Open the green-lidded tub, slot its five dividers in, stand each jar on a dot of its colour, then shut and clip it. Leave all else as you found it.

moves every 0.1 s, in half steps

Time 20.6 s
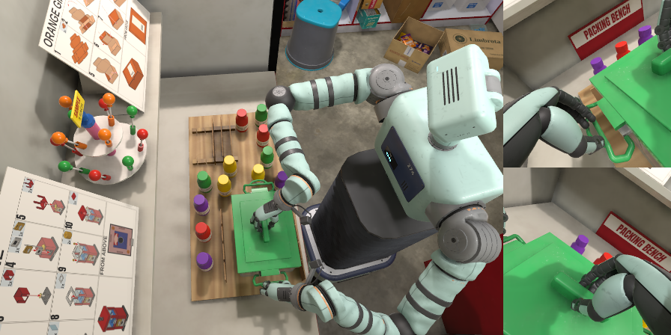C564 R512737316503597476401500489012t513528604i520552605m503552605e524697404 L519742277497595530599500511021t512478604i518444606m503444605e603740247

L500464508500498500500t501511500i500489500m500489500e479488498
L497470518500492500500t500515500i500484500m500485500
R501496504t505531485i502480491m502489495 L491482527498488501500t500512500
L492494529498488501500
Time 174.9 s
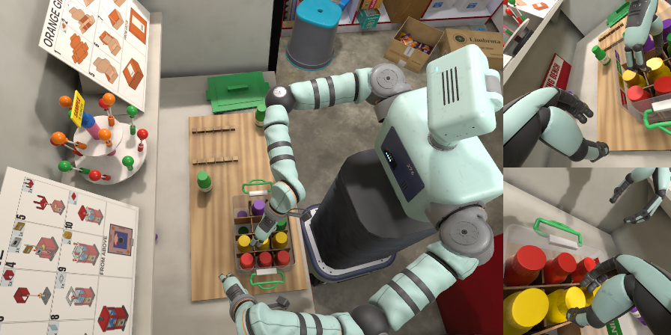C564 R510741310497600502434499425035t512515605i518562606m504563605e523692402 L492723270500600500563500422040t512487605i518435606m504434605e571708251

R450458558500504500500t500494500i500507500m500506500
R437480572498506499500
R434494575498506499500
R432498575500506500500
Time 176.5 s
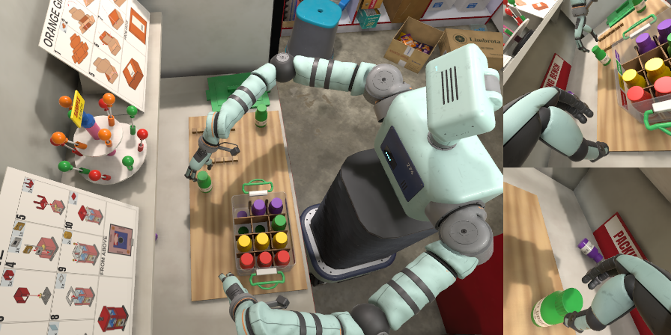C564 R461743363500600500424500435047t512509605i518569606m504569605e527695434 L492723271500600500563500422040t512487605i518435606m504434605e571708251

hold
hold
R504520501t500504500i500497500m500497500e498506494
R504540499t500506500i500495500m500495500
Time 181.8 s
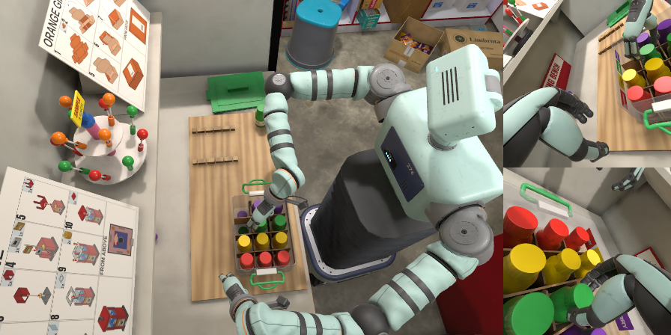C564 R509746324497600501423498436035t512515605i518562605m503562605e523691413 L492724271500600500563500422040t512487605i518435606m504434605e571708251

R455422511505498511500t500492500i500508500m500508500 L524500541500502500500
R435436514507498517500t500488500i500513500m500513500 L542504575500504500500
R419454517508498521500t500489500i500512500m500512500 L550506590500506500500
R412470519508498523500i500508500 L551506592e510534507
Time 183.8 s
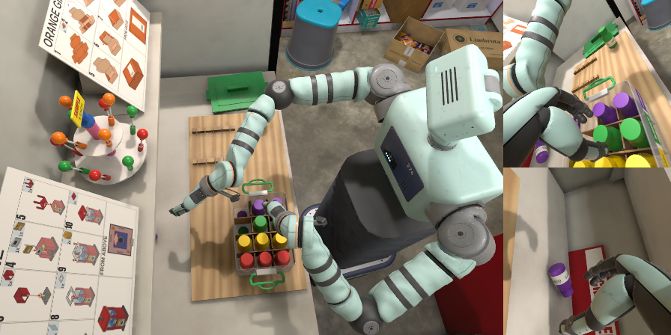C564 R449743335450585517434475429064t513501605i518577605m503577605e523694407 L519728321500600500554500416040t512487605i518435606m503434605e574722256

hold
hold
hold
R503496503
R501496504 B500500501
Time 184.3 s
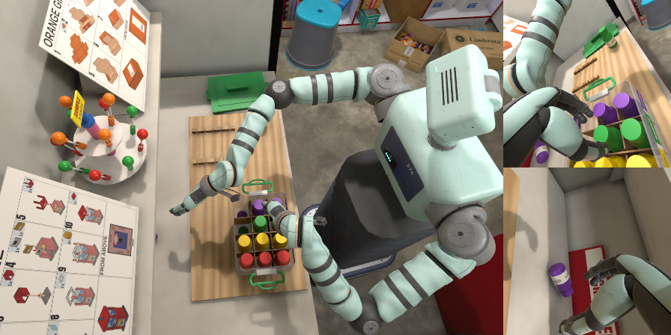C564 R449743335450585517434475429064t513501605i518577605m503577605e523694408 L519728321500600500554500416040t512487605i518435606m503434605e574722256

R500496506 B500500502
R503496510500502500500 B500499504
R503498512 B500499505
R500498515500502500500 B500499506
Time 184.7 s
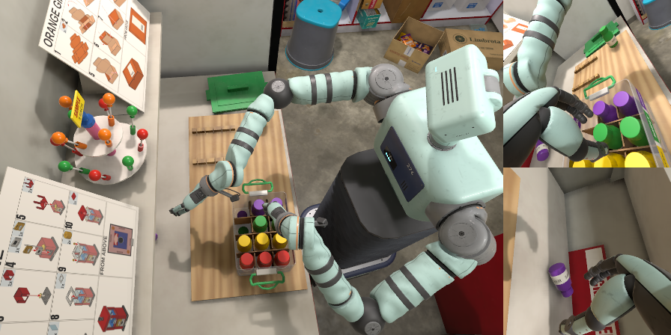C564 R449743335450585517434475429064t513501605i518577605m503577605e522694408 L519728320500600500555500417040t512487605i518435606m503434605e575722256

R501496516500504500500 B500499507
R501496518 B499499508
R500496521500504500500 B499499510
R501494525 B500499511
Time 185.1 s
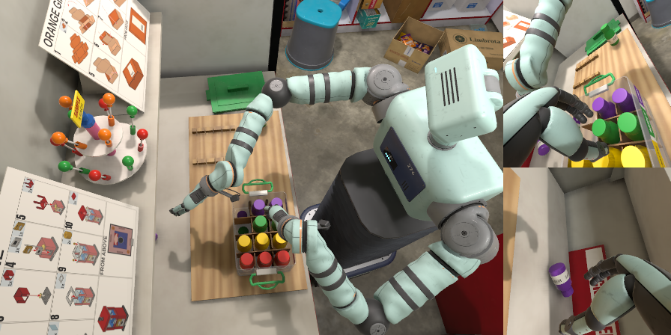C564 R449742335450585517434476429064t513501605i518577605m503577605e521694409 L521728317500600500558500418040t512487605i518435606m503434605e578722255

R499496527500504500500 B500498512
R496498528500506500500 B500498512
R499498532500506500500e500496515 B500498513
R499496534500506500500e501494518 B499498515
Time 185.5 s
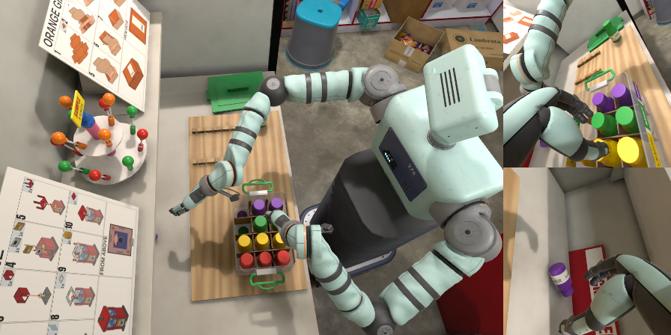C564 R449743335450585517434475429064t513501605i518577605m503577605e519693410 L522728314500600500561500421040t512487605i518435606m503434605e582722254

R499496534500506500500e501498518 B499498516
R500496537500508500500e502500522 B500498517
R498496538500508500500e500500521 B500497517
R494498539500508500500e500500523 B499497518
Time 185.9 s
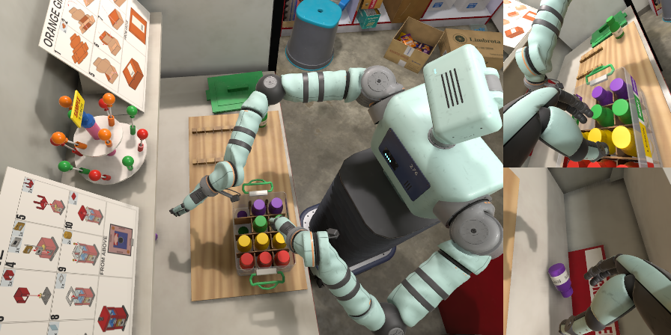C564 R449742335450585517434475429064t513501605i518577605m503577605e516693411 L524728310500600500564500424040t512487605i518435606m503434605e587722253

R496498543500508500500e501500527 B499497519
R498496544500508500500e504498528 B499497520
R499496546500508500500e504498530 B500497520
R497496547500508500500e502498529 B500497521
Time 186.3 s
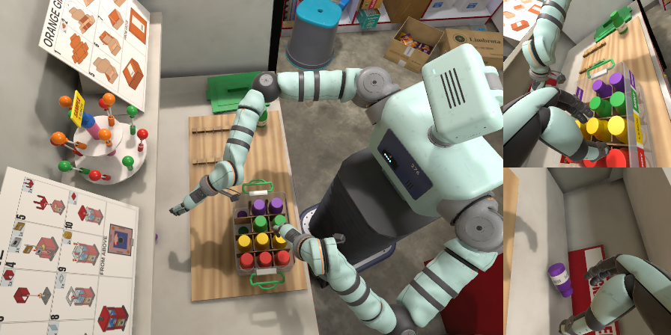C564 R449742335450585516434475429064t513501605i518577605m503577605e513692412 L528728304500600500570500428040t512487605i518435606m503434605e594722252

R497498547500508500500e502498529 B499497522
R495498549500508500500e502498529 B499497522
R496494551501510502500e502496529 B500497522
R498496551501510502500 B499497523
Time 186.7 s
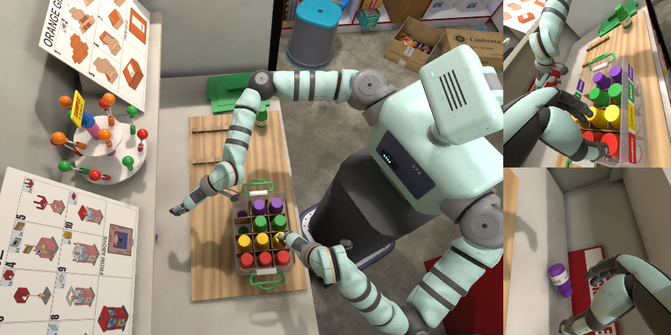C564 R449743335449585516434475429064t513501605i518577605m503577605e510691413 L532728299500600500574500433040t512487605i518435606m503434605e601722251

R496498551502510499500 B499497524
R496496551502510499500 B499497524
R496496551500510500500 B500496524
R496496553500510500500 B500496524
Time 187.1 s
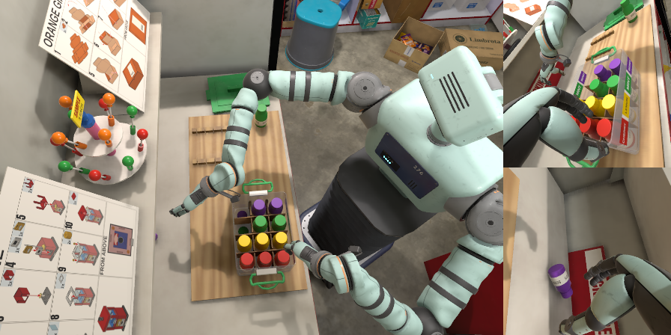C564 R449742335450585517434475429064t513501605i518577605m503577605e507690414 L536728293500600500579500439040t512487605i518435606m503434605e609722250

R494498554500510500500 B499497524
R496498553500510500500 B499497524
R498494552500510500500 B499496524
R496496553500508500500 B499496524
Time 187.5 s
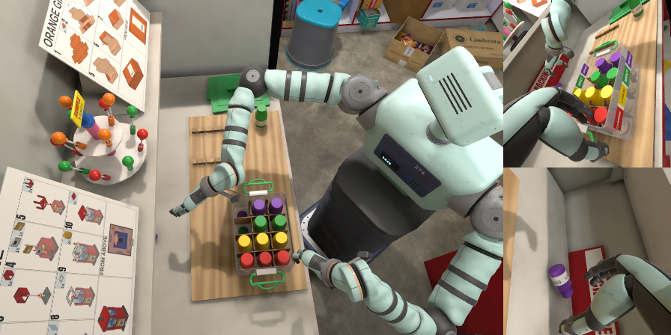C564 R449743335450585516435475429064t513501605i518577605m503577605e504689414 L541728288500600500584500445040t512487605i518435606m503434605e617722251

R496498553500508500500e506488529 B499497524
R496498551500510500500 B500497524
R496496551500510500500 B500497524
R496498551502510499500 B499497523
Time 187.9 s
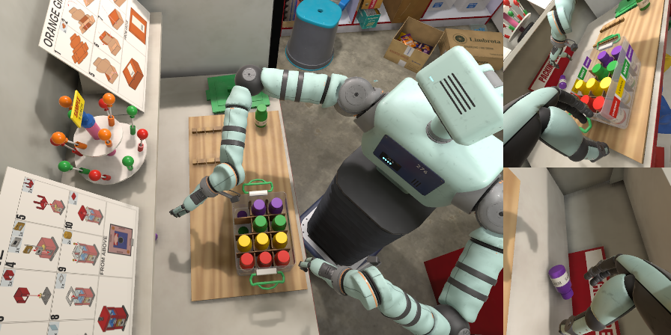C564 R449743334450585516435475428064t513501605i518577605m503577605e501686414 L547728283500600500588500452040t512487605i518435606m503434605e625722252

R495496549502510499500 B499496523
R497494549500510500500 B499496522
R497496549500508500500 B500497522
R497496547500508500500 B500497521
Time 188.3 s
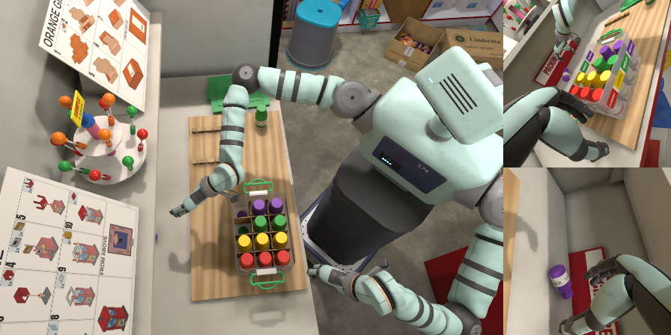C564 R449743334450585516435475428064t513501605i518577605m503577605e498684413 L551728279500600500590500457040t512487605i518435606m503434605e632722253

R496496545500508500500 B499497521
R497496542500508500500 B499497520
R499496542500508500500 B500497520
R497496540500508500500 B500498519
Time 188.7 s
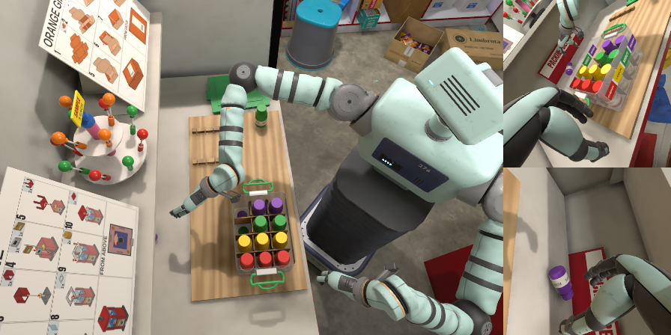C564 R449743334450585516435475428064t513501605i518577605m503577605e496682413 L557728275500600500593500464040t512487605i518435606m503434605e639722255

R494496539502508499500 B499498518
R498496536502508501500 B499497517
R500496535501506502500 B500497516
R500498535500506500500 B500498515
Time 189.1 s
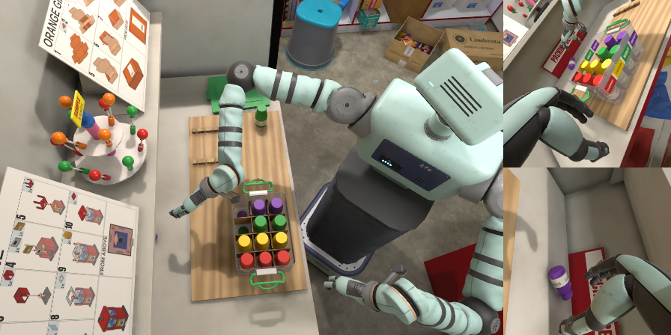C564 R449743334449585516435475428064t513501605i518577605m503577605e495680412 L561728273500600500595500469040t512487605i518435606m503434605e644722256

R499498532500506500500 B499498514
R499496527500506500500 B499498513
R499494525500504500500 B500499512
R499494525500504500500 B500499511
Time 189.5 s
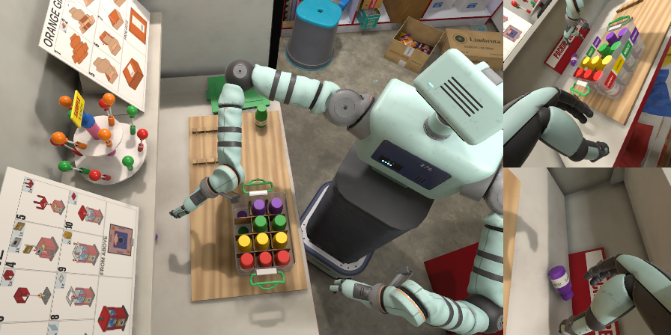C564 R449743334449585516435475428064t513501605i518577605m503577605e494678411 L565728271500600500596500472040t512487605i518435606m503434605e649722258

R500496521500504500500 B500498510
R499498519500504500500 B500498509
R499498519500504500500 B500499508
R501496516 B499499507
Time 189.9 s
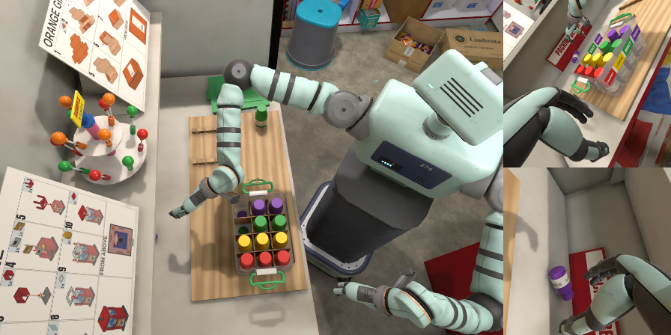C564 R449743333450585516435475428064t513501605i518577605m503577605e493677410 L567728270500600500597500475040t512487605i518435606m503434605e651722259

R503494512500502500500 B499499505
R503494510 B500500504
R502496506 B500500503
R501498504
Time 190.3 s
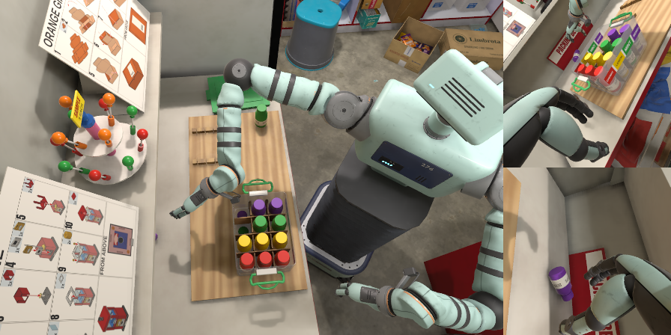C564 R450743333450585516435475428064t513501605i518577605m503577605e493676410 L568728269500600500597500476040t512487605i518435606m503434605e653722260

hold
R502496501
hold
hold
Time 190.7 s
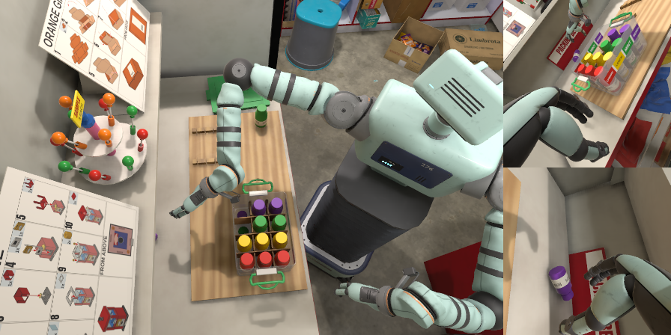C564 R449743334450585516435475428064t513501605i518577605m503577605e493676410 L568728269500600500597500476040t512487605i518435606m503434605e653722260

R498496499t500499500i500501500m500502500
R468496488t500496500i500504500m500505500
R435498477m500504500
R419500471
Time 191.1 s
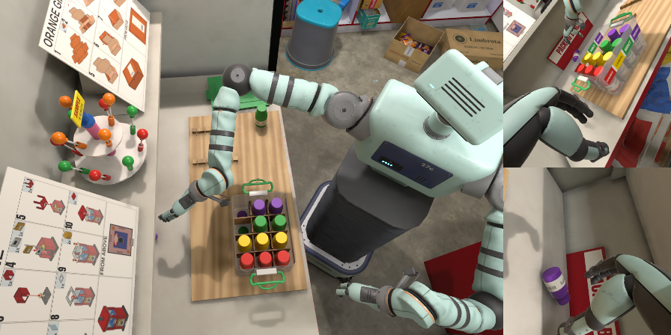C564 R442743331450585516435476428070t513498605i518581606m503581605e492678407 L568728269500600500597500476040t512487605i518435606m503434605e653722260

R419502471
R421510472
R426520473
R433534475
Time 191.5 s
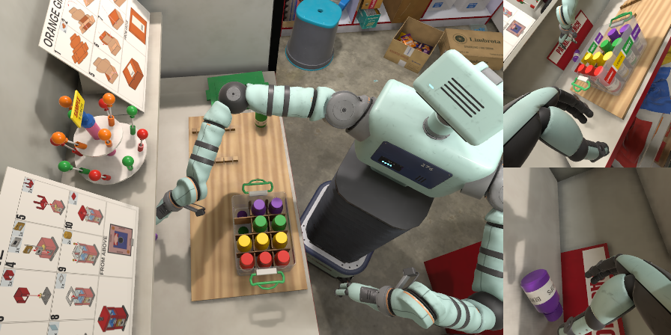C564 R424747325450585516435476428072t513497605i518581606m503581605e490685397 L568728269500600500597500476040t512487605i518435606m503434605e653722260

R442548479
R461564486
R477570492
R491544496
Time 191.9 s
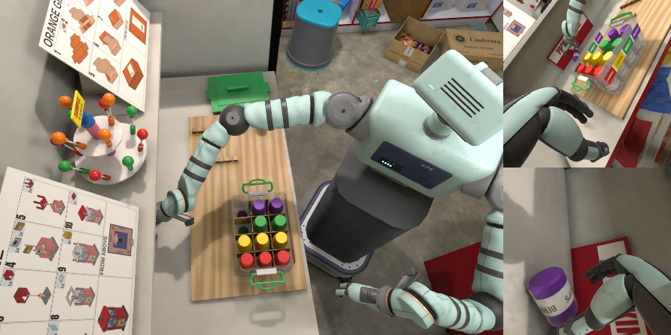C564 R413762321450585516435476428072t513497605i518581606m503581605e490697386 L568728269500600500597500476040t512487605i518435606m503434605e653722260

Re501510483
hold
hold
R501516502500502500500t500502500i500498500m500497500
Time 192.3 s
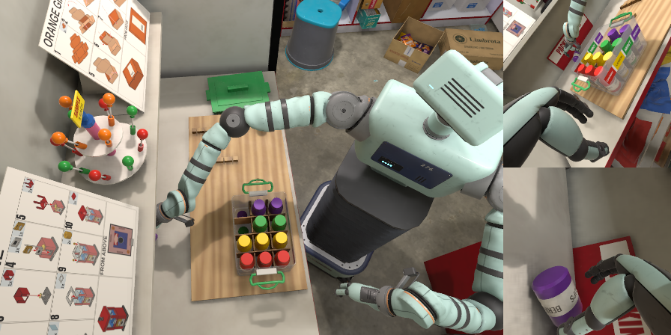C564 R413763321450585516435475428072t513497605i518581606m503581605e490697384 L568728269500600500597500476040t512487605i518435606m503434605e653722260

R501536502500504500500t500504500i500496500m500495500
R502532501i500496500
R502518501t500504500i500496500m500495500
Rt500503500i500496500m500495500
